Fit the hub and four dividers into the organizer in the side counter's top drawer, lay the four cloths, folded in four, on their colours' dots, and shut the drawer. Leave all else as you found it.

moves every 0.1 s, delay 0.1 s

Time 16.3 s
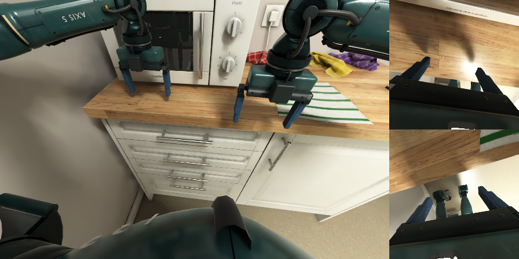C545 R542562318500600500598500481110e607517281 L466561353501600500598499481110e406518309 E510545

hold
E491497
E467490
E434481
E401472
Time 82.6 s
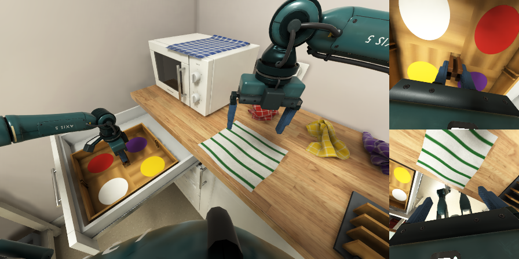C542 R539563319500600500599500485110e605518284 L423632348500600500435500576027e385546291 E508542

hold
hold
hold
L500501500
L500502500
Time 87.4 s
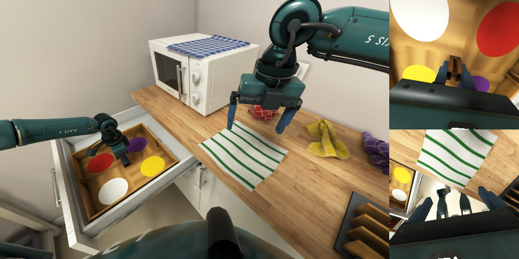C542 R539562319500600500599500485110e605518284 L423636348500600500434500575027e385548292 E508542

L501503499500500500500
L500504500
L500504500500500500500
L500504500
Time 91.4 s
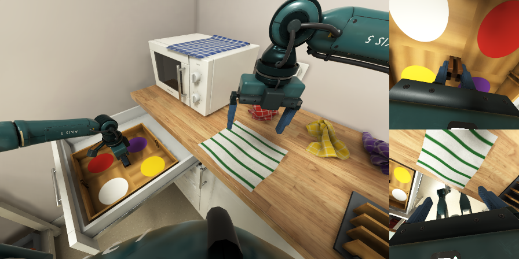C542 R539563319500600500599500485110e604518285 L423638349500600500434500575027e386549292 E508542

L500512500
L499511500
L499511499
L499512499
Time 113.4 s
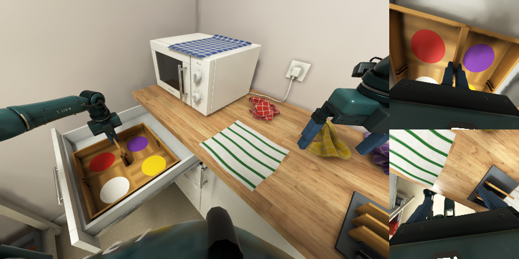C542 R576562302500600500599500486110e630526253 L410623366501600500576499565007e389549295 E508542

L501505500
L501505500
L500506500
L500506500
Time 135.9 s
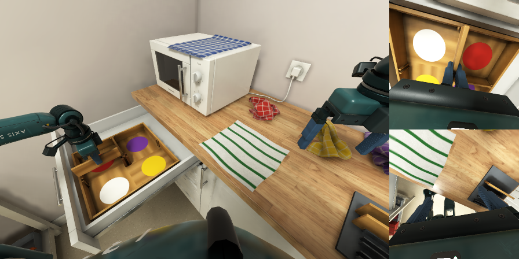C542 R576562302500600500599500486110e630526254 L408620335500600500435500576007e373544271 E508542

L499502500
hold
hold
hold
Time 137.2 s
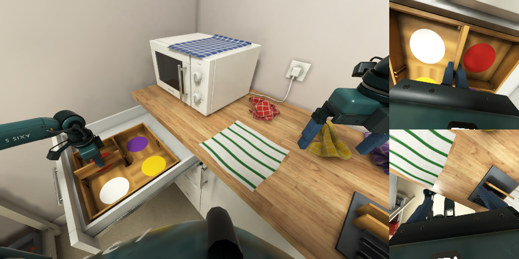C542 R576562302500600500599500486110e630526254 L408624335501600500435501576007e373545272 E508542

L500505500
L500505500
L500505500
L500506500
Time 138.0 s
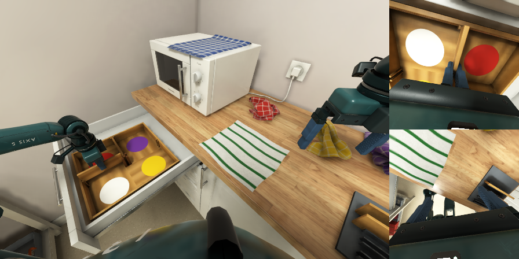C542 R576562302500600500599500486110e630526254 L408629335501600500435501576007e374546273 E508542

L500506500e501498503
L501505500
L501505500
L500506500
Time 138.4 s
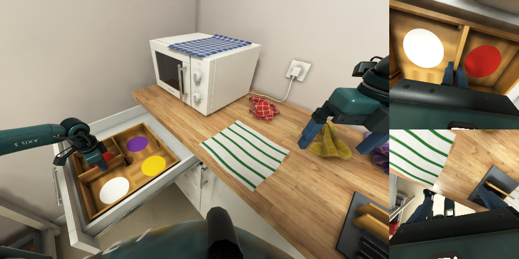C542 R576562302500600500599500486110e630526254 L408632335501600500435501576007e374546274 E508542

L500506500
L500506500
L500505500
L500505500
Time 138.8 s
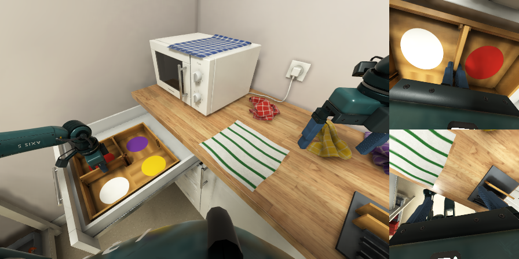C542 R576562302500600500599500486110e630526254 L408634335501600500435501576007e375547275 E508542

L500505500
L500506500
L500506500
L500506500
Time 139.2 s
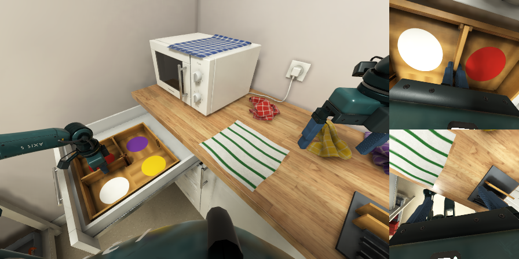C542 R576562302500600500599500486110e630526254 L408637335501600500435501576007e375548276 E508542

L500506500
L500504500
L500500500
hold
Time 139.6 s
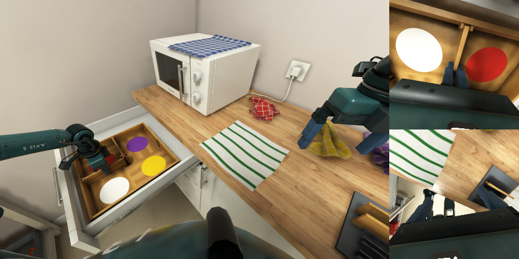C542 R576562302500600500599500486110e629526254 L408638336501600500435500576007e375548277 E508542

hold
hold
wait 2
L499500499500500500523
hold
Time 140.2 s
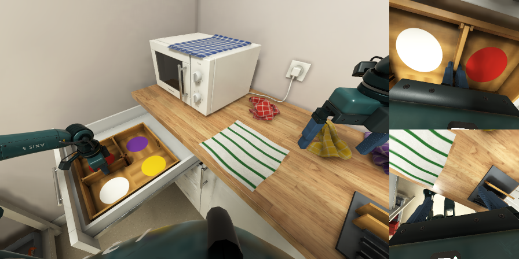C542 R576562302500600500599500486110e630526254 L408637335501600500435501576009e375548276 E508542

hold
hold
hold
hold
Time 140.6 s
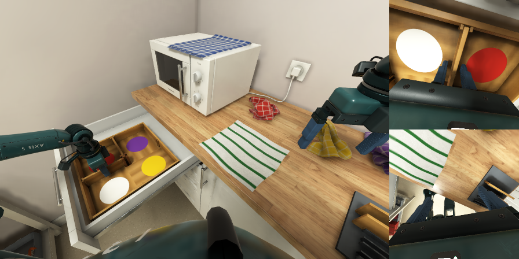C542 R576562302500600500599500486110e630526254 L408637335501600500435501576030e375548276 E508542

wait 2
L500490500
L500479500
L500467501
L501460501
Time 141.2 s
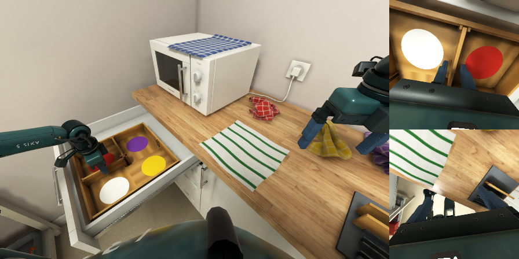C542 R576562302500600500599500486110e630526254 L408632335501600500435501576030e374547275 E508542

L509460501500501500500
L517463502500503500500
L524465504500504500500
L527467504500504500500
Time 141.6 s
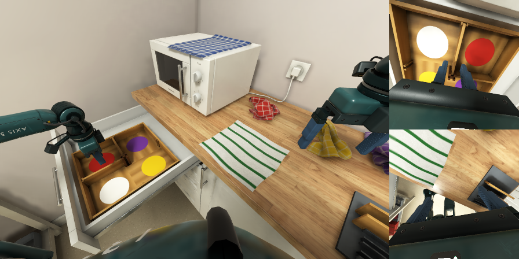C542 R576562302500600500599500486110e630526254 L414613336501600501438500578030e373543273 E508542

L529468504500504500500
L529468504500505500500
L529468504500505501500
Re500500500 L530467504500505501500e511489520
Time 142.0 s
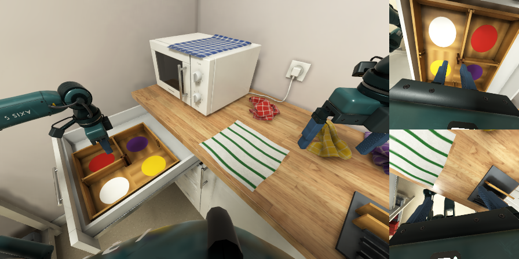C542 R576562302500600500599500486110e630526254 L426599337500600501444500583030e377541280 E508542

L529468504499504500500
L529468504500505500500
L533474505500506500500
L538479505500506500500
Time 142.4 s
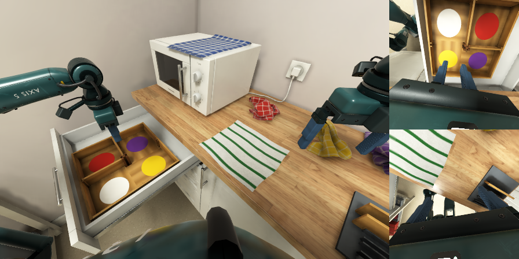C542 R576562302500600500599500486110e630526254 L437587339500600501449499586030e381538286 E508542

L540482506500506500500
L540482506500507499500
L540482506500507499500
L539483505500506500500e529488524
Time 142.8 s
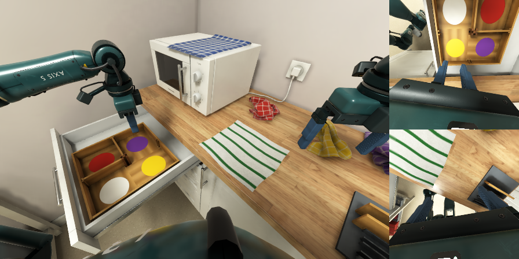C542 R576562302500600500599500486110e630526254 L456578341501600500459500591030e393533300 E508542

L531486504500505500500e524489518
L521490502500503500500
L510496501
hold
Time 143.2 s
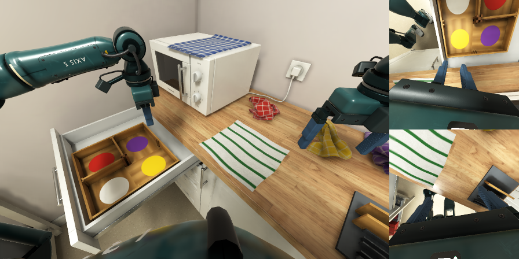C542 R576562302500600500599500486110e630526254 L466574342500600500463500593030e401530305 E508542

L500500501
L500500500
hold
B500500496
B500500489
B500500480
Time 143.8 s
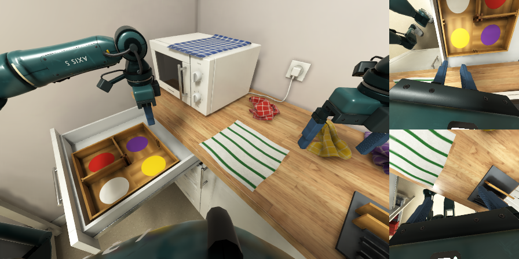C542 R576562302500600500599500486110e630526253 L466574342500600500463500593030e401530306 E508542

B500500471
B500500463
B500500455
B500500448
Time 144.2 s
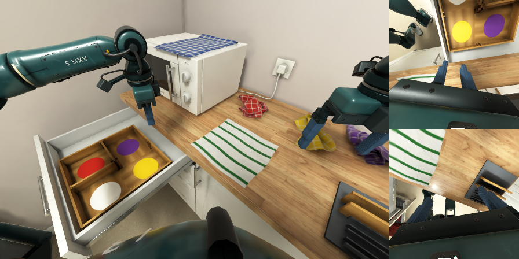C542 R576562302500600500599500486110e630526251 L466574342500600500463500593030e402530307 E508542

B500500442
B501500436
B501500430
B500500427
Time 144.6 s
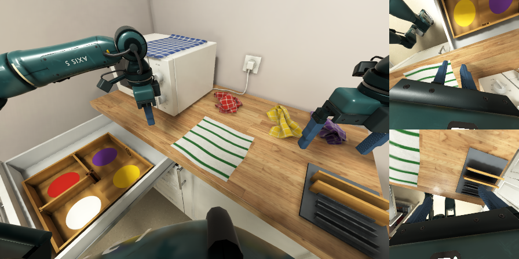C542 R576562302500600500599500486110e630526250 L466574342500600500463500593030e403530308 E508542

B500500423
B500500420
B500500417
B500500416
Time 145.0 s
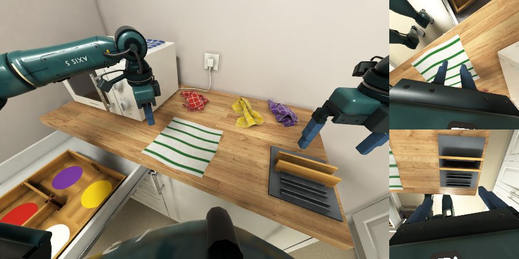C542 R576562302500600500599500486110e630526254 L466574342500600500463500593030e401530306 E508542

B501500415
B501500415
B500500416
B500500420
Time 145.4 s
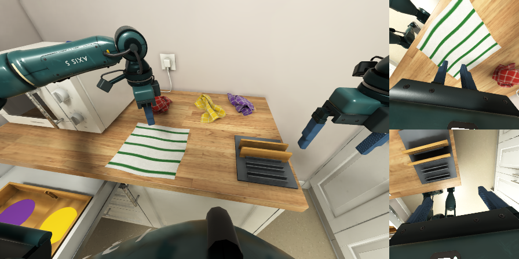C542 R576562302500600500599500486110e631526249 L466574342500600500463500593030e403530308 E508542

B500500424
B500500426
B500500431
B501500436
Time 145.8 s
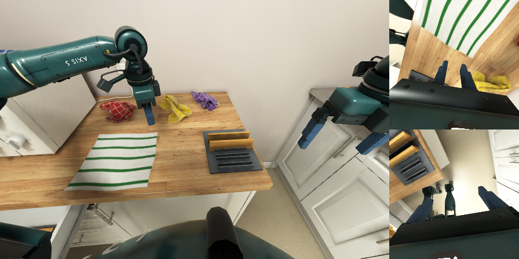C542 R576562302500600500599500486110e630526253 L466574342500600500463500593030e401530305 E508542

B501500441
B500500448
B500500455
B500500463
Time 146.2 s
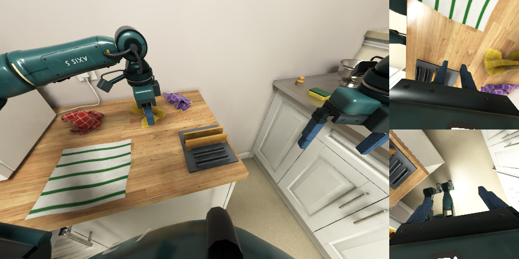C542 R576562302500600500599500486110e630526253 L466574342500600500463500593030e401530305 E508542

B500500471
B500500479
B500500488
hold
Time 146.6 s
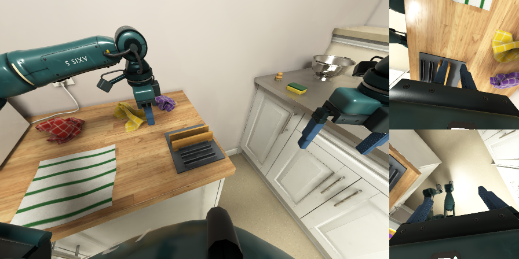C542 R576562302500600500599500486110e630526253 L466574342500600500463500593030e401530306 E508542

hold
L509503501
L520506501
L531509502
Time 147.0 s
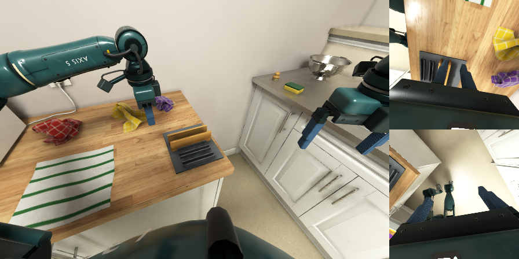C542 R576562302500600500599500486110e630526254 L467574342500600500463500593030e402530306 E508542

L537511502
L540512502
L540513502
L539516502
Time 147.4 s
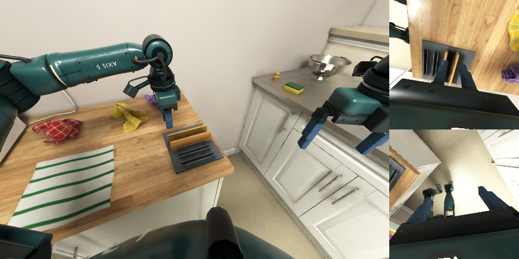C542 R576562302500600500599500486110e630526254 L482578343500600500463500593030e413531313 E508542

L535519501
L527517500
L518513500
L509507500
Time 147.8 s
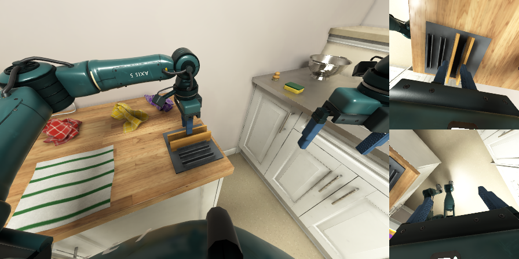C542 R576562302500600500599500486110e629526254 L496586343500600500463500593030e426534317 E508542

hold
hold
hold
L500504500
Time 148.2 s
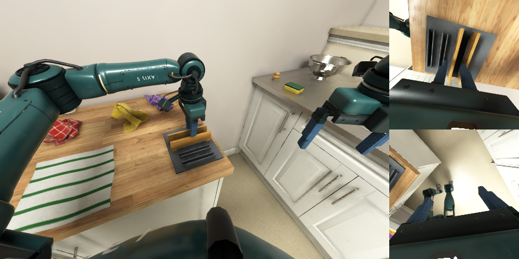C542 R576562302500600500599500486110e630526254 L499587343500600500463500593030e427535318 E508542

L500510500
L500516500
L501519500500500500497
L501520500500500500497
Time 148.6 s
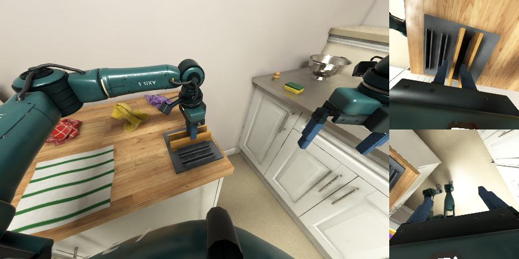C542 R576562302500600500599500486110e630526254 L499592344500600500463500593030e427537318 E508542

L500520500
L500516500
L500511500
L500505500
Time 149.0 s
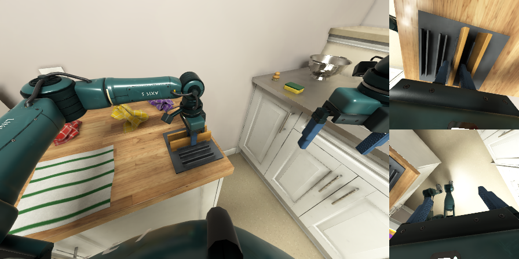C542 R576562302500600500599500486110e630526254 L499600343500600500463500593027e428541318 E508542

hold
hold
L500500500500500500473
hold
hold
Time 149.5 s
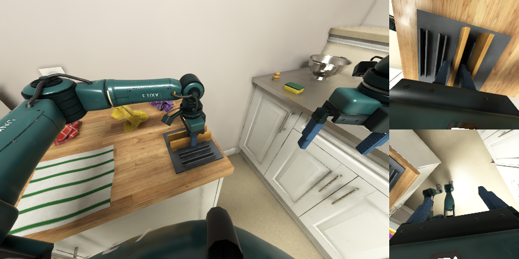C542 R576562302500600500599500486110e630526254 L499601344500600500463500593022e428542318 E508542

hold
hold
hold
hold
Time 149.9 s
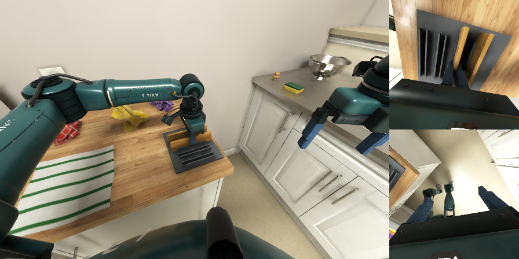C542 R576562302500600500599500486110e630526254 L499601344500600500463500593007e428542318 E508542

hold
hold
hold
L501500501
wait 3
L500491500
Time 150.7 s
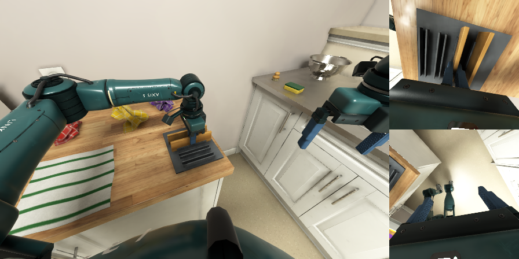C542 R576562302500600500599500486110e630526254 L499601344500600500463500593007e428542318 E508542

L500480500
L500468500e501481500
L499462500
L493463503500498500500
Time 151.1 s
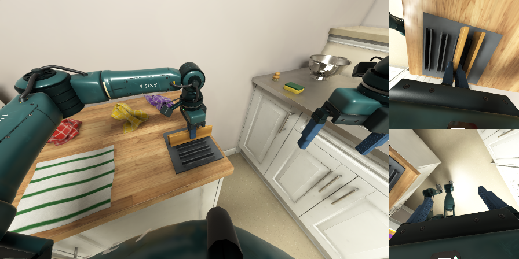C542 R576562302500600500599500486110e630527254 L499591344500600501463499593007e428538318 E508542

L485469505499497500500
L474475508499496500500
L466481509500495500500
L462485508500494500500
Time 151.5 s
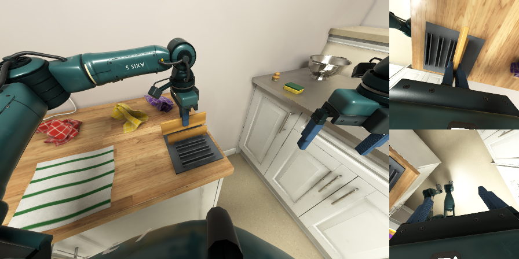C542 R576563302500600500599500486110e630526253 L489578347500600500458500591007e420531316 E508542

L462489505500493500500
L461493499500492500500
L460496492500492501500
L459498489500492501500
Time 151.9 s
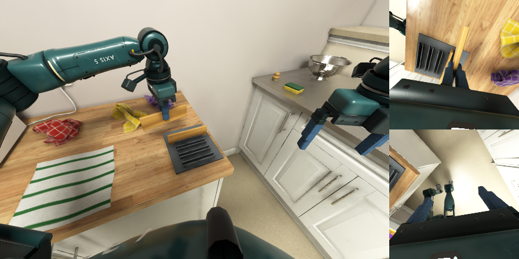C542 R576563302500600500599500486110e630526253 L473575347500600500448500585007e407531310 E508542

L459499488500492500500
L459500488499492500500
L461499489499492500500
L469499492500494500500
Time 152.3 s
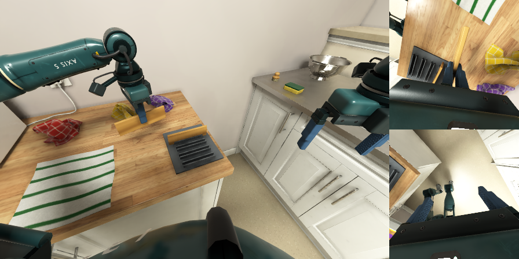C542 R576563302500600500599500486110e630526253 L457574342500600500439500580007e396532302 E508542

L478499494500496501500
L489500497
L497500499500499500500
hold
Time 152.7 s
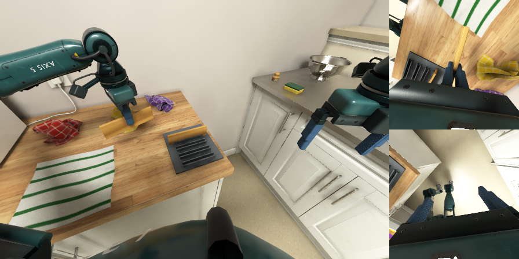C542 R576563302500600500599500486110e630526253 L449574340500600500435500576007e389533296 E508542

hold
L500500500 B500500501
B500500507
B500500515
B500500525
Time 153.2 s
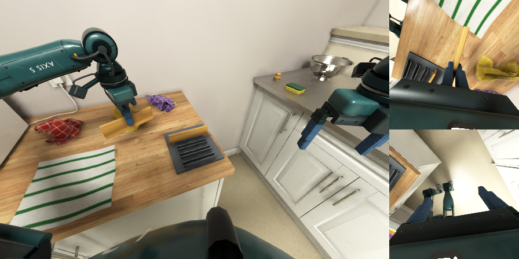C542 R576563302500600500599500486110e629526254 L449574340500600500435500576007e389533296 E508542

B500500533
B500500540
B500500547
B500500555
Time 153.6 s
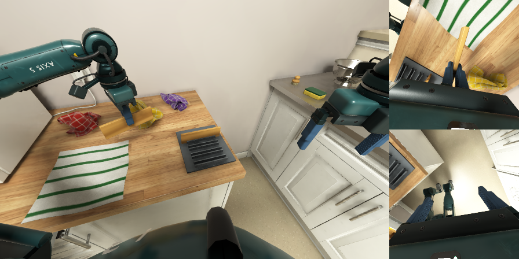C542 R576563302500600500599500486110e630526254 L449574340500600500435500576007e389533296 E508542

B500500562
B500500566
B500500571
B500500576
